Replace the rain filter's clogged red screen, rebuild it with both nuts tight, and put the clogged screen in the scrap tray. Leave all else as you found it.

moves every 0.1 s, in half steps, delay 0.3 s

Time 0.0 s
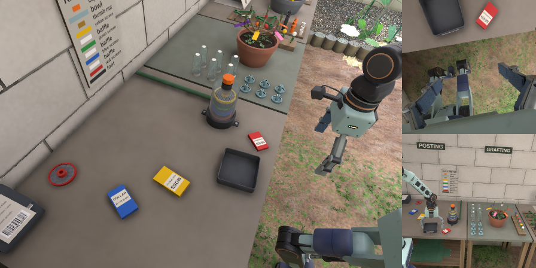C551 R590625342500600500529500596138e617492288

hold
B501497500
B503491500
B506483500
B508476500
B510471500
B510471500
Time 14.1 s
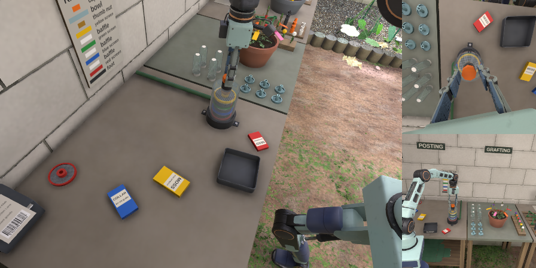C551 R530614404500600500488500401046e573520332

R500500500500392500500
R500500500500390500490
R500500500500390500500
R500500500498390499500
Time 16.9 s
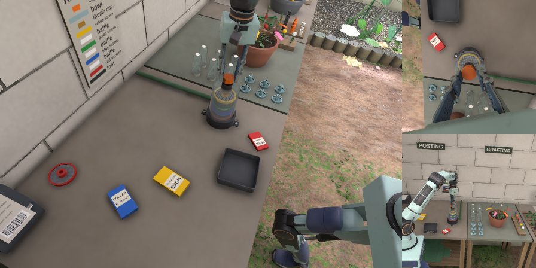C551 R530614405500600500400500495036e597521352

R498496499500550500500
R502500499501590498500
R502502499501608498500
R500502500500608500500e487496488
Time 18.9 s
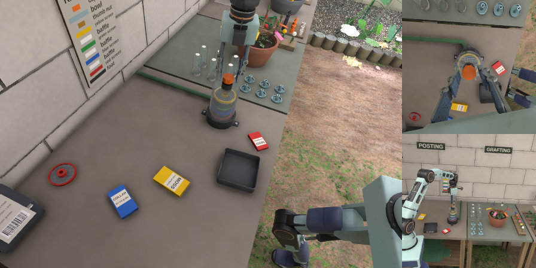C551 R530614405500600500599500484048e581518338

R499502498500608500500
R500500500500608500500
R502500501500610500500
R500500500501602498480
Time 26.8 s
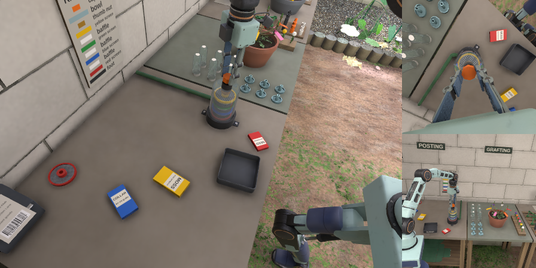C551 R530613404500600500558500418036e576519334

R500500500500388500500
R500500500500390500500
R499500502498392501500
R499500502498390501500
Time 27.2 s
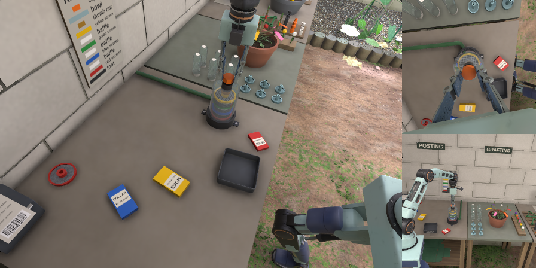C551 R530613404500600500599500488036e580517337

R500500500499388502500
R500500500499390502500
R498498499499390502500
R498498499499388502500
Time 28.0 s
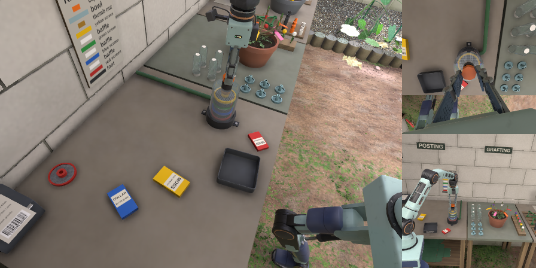C551 R530613405500600501502499600036e588517343

R498496499498390501500
R498498499498390499500
R500500500498390499500
R500500500498392501500
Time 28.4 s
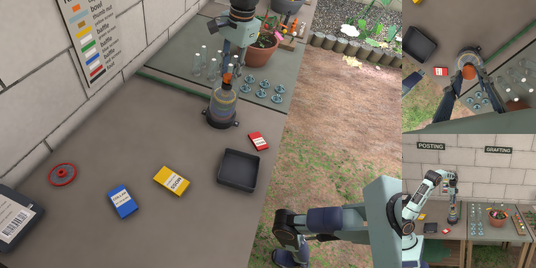C551 R530613405500600501428500569036e593518347

R500500500499390502500
R500500500499396502500
R500498500500434500500
R500500500500476500500
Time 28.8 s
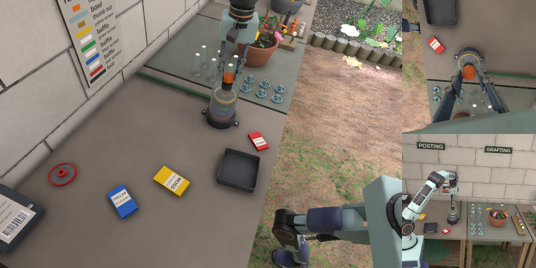C551 R530613405500600500400500494036e596521351

hold
hold
hold
hold
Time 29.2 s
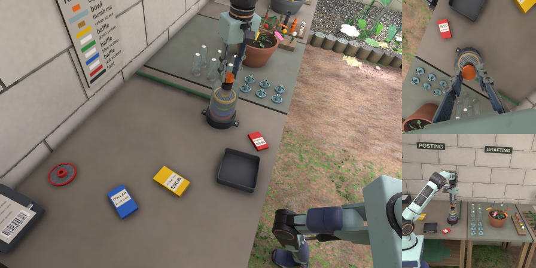C551 R530613404500600500410500455036e598522354

hold
R500502500
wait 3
R500476500
R504454501500504500500
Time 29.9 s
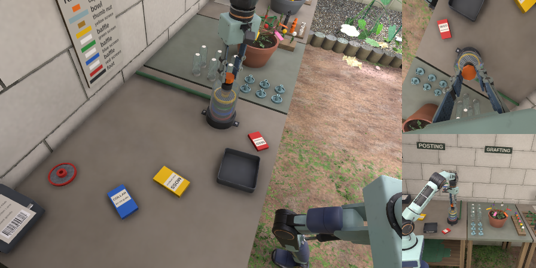C551 R530613405500600500410500456036e598522354

R518450503500528500500
R531468506500552500500
R541496509500568500500
R545520510500578500500
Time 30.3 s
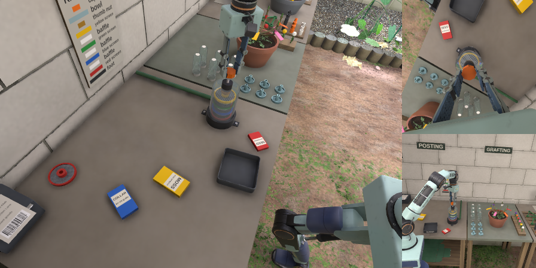C551 R530607405500600500409500459036e599520352

R549530511500582500500
R547530509500580500500
R549532509501582498500
R547532509499582498500
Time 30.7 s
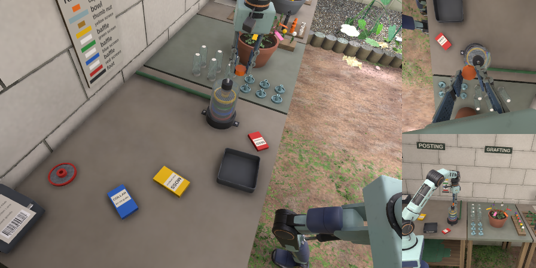C551 R540607407500600500401500511036e602515349

R547532511500582500500
R547532511500580500500
R547538509500578500500
R541544509501572498500e505502505
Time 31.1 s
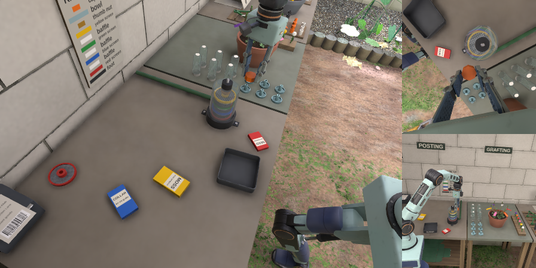C551 R550614409500600500426500567036e604513347

R533552507501558498500e501508511
R526560505500542500500
R512564501500522500500
R506562502500508500500
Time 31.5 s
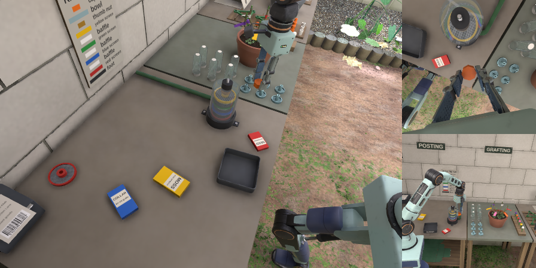C551 R559623411500600500473500596036e605512347

R500564500
R500566500
R500566500
R500564500
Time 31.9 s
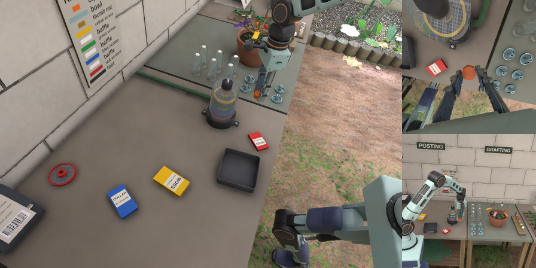C551 R562637411500600499488501599036e603517351

R501562498
R500556500
R500540500
R500524500
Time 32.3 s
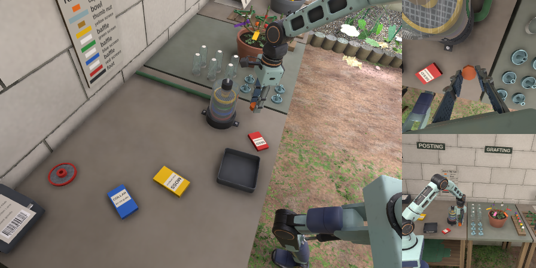C551 R562651411500600499488501599036e601523356

R500512500
hold
hold
R500502500501502498516
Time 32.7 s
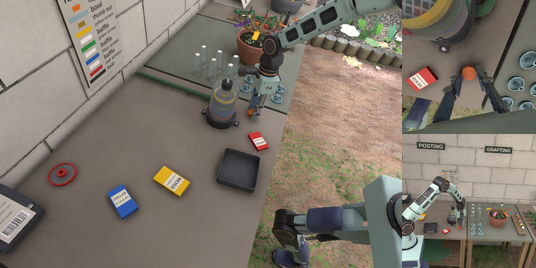C551 R562659411500600500488500599036e599528359

R500500500
R500500500500500500500
hold
hold
hold
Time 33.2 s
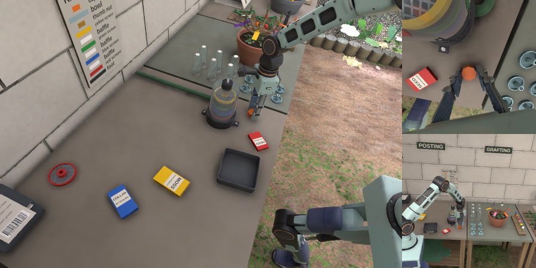C551 R562659411500600500488500599043e598528359

hold
hold
R500476500
R500448500
R502428499
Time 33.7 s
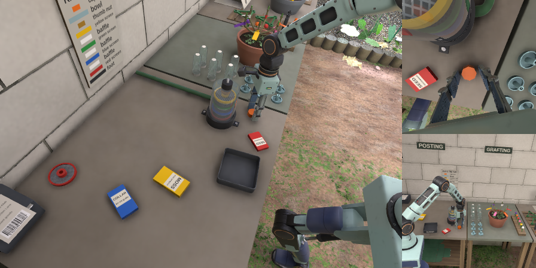C551 R562659411500600500488500599052e599528359

R502418501
R499412502
R498410501
R500414500
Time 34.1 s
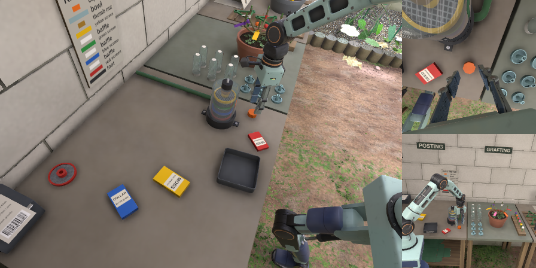C551 R562647411500600500488500599052e601523356

R498412499498502499500
R490414497498510499500
R476420496500520500500
R449444490501544498500
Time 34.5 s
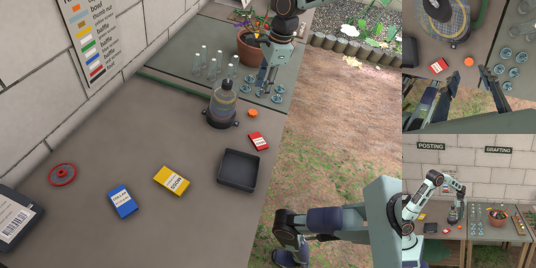C551 R562627411500600500488500599052e604514348

R423466486501568498500
R408482481500578500500
R410490482500580500503
R415500483500574500500
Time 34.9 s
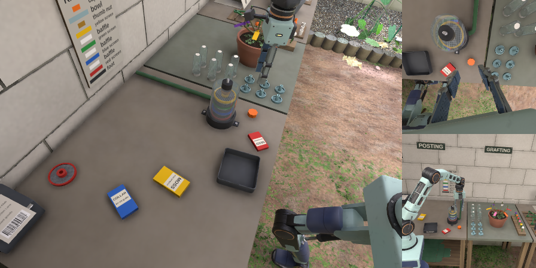C551 R554612410500600500513500599052e602510343

R424512484500566500500
R453532489500544500500
R476546496499524502500
R492542500
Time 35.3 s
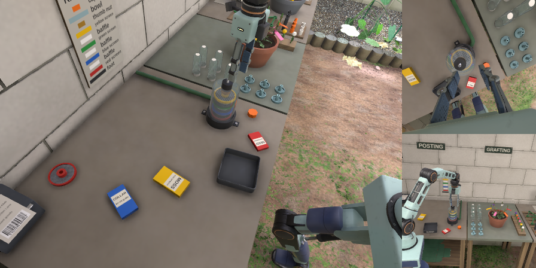C551 R535611406500600500565500576055e590514341

R498526499502502501471
R500510500
R500502500500500500500
hold
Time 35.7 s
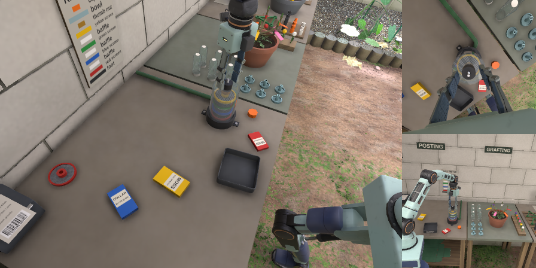C551 R530619405500600500576500565055e584519342

hold
hold
hold
R500500500500500500490
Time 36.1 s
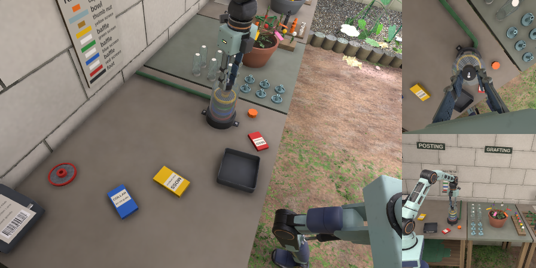C551 R530620405500600500576500564034e583519342

hold
hold
hold
hold
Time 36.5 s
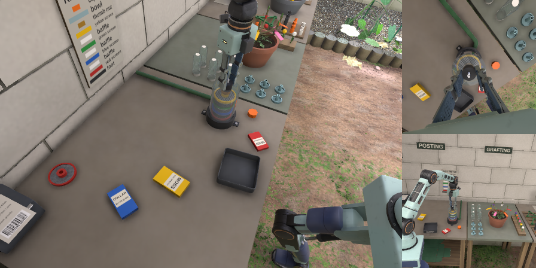C551 R530620405500600500576500564033e583519342

R500478500
R500452500
R500428500
R500418500
R499414502
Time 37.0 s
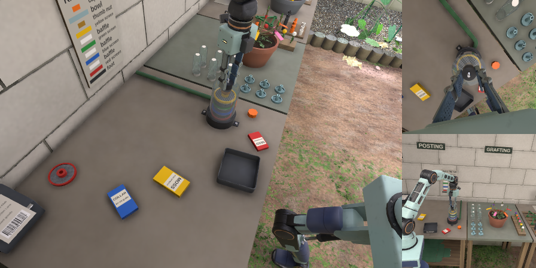C551 R530618405500600500576500564032e584519342

R500412500
R500414500
R500414500
R500414500
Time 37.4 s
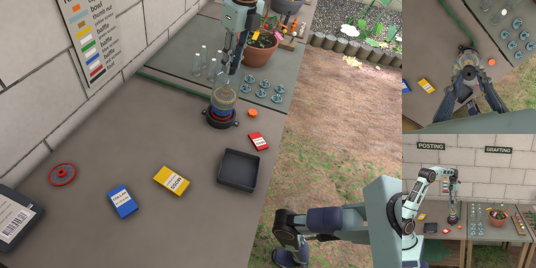C551 R530601405500600500576500564032e586515339

R499418496
R496432476500504500500
R492456452500508500500
R489498425500514500500
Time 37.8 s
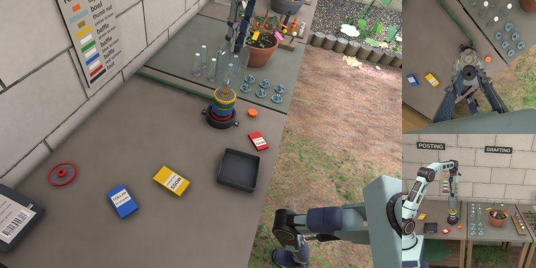C551 R530583405500600500576500564032e587513337

R488534408500518500500
R486552397500518500500e526460443
R486550397498518499500
R486550397498518499500
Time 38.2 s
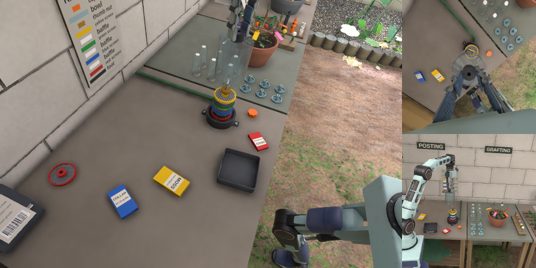C551 R529574395500600500580500560032e589508330

R484552396498518499500
R486552397498518499500
R488552397500518500500
R488550397500518500500
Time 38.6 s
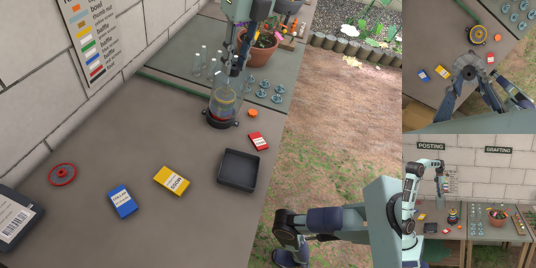C551 R526585373500600500588500548032e593500318

R486550397498518499500
R486550399498518499500
R485550401500518500500
R487550401500516500500
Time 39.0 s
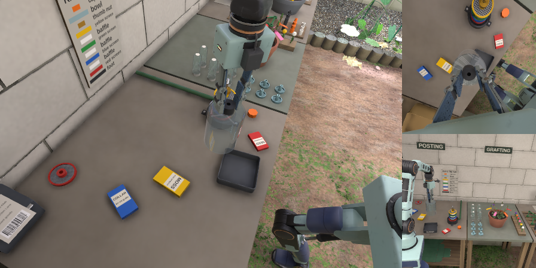C551 R523597350500600501594500535032e595497309

R489552404498516499500
R489556425498514501500
R493558450499510502500
R497556474
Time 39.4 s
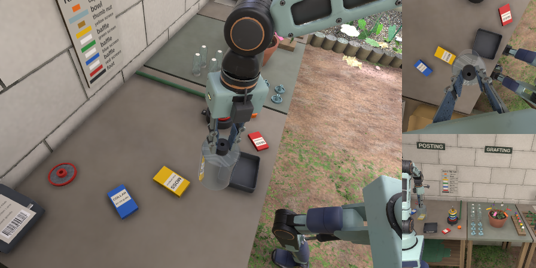C551 R520608328500600501597500523032e593497303

R499552487498502499500
R501540496
R500524500500500500500
hold
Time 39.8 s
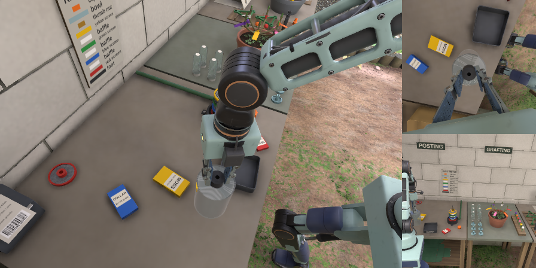C551 R518621316500600500599500515032e587499301

hold
hold
R500500500500500500522
hold
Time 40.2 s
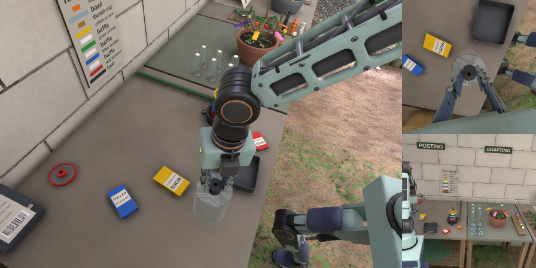C551 R518627315500600500599500515032e584501302

hold
hold
hold
hold
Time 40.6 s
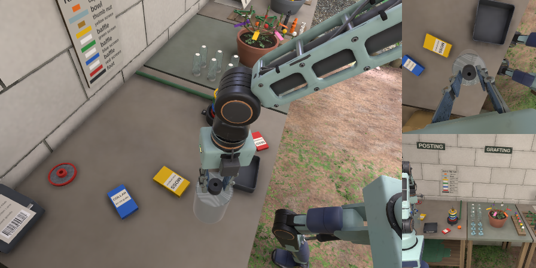C551 R518627315500600500599500514046e584501302

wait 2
R502478501
R502454507500504500500
R504444532500520500500
R507448560500538500500
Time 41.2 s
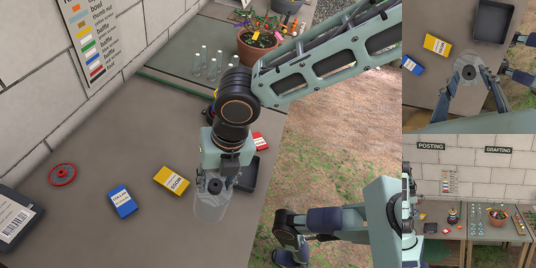C551 R518627315500600500599500515055e584501302

R510462587500554500500
R515478606500566500497
R516488612500570500500
R515488614501570498500
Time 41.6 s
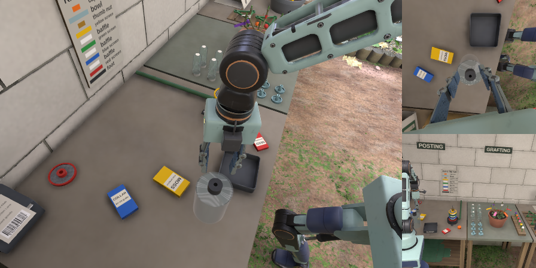C551 R519615324500600500600500494055e589498302

R516486612501570498500
R515486614502572501500e486516538
R515486614502572501500
R515486614502570501500
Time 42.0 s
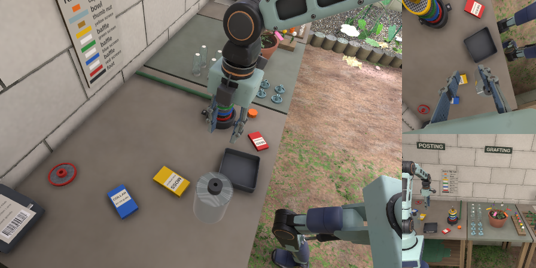C551 R522612349500600499583499445052e588499307

R515486614502570501497
R516488612502570501500
R515488614501570498500
R514494609501566498500
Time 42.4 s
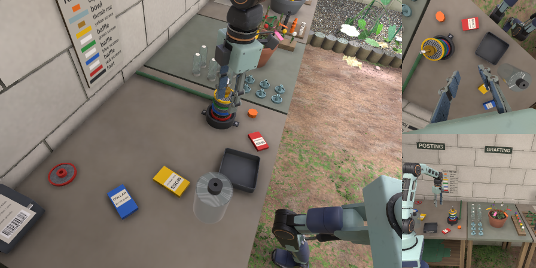C551 R526609374500600500542500409052e584504316

R513512590502554501500
R510534565502540501500
R503550534502524501500
R502560517502510501500
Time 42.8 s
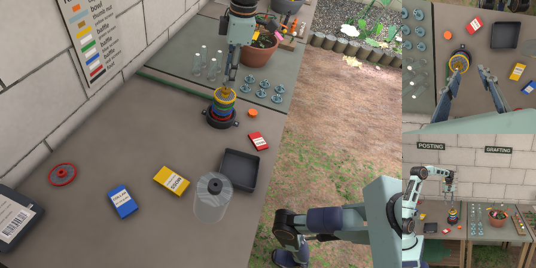C551 R529607398501600499493499400049e578513327

R501560504502502501500
R500556500502500501500
R499542498
R501524498502500501475
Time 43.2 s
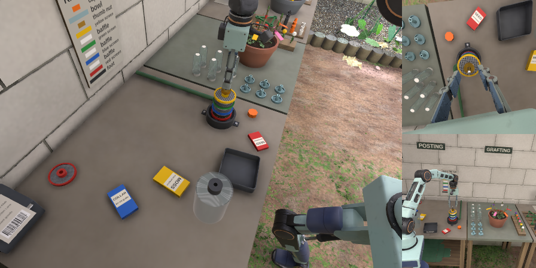C551 R530618405500600499478499403049e574520334

R500510500
R500504500500500500500
R500500500
hold
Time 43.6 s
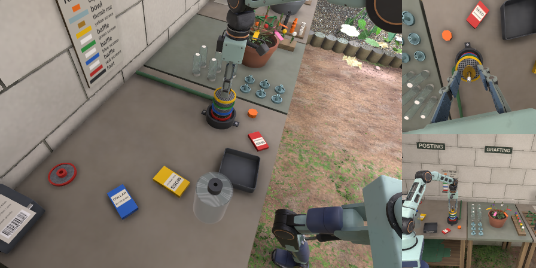C551 R530626405500600500477500403046e572523335

hold
hold
hold
R500500500500454500500
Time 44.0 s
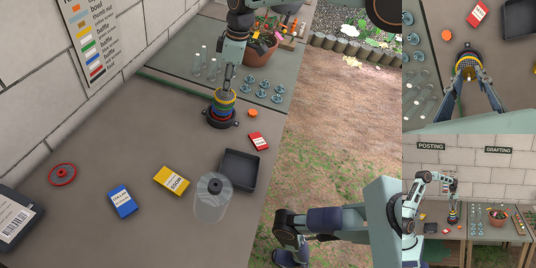C551 R530626404500600500477500403032e572523335

R500500500500408500500
R500500500499390502500
R500500500498390501500e529494524
R500500500498390499500
R500500500498390499500
